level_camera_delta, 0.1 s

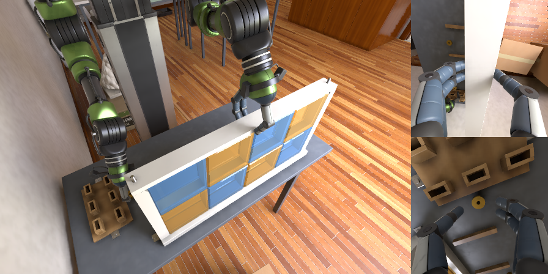R -296 650 352, -11 99 2, -29 -5 96, 58, tips 0 -38 145, 12 37 147, -12 37 147. L 103 374 386, -2 100 3, 53 4 -85, 44, tips 0 31 145, 12 -31 146, -12 -30 146. Base. Camera 706, -2 74 67, 100 3 0

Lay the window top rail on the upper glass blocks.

R500500500500500500501t500500500i500500500m500500500 L499504501500500500487t500501500i500499500m500499500 B500500500
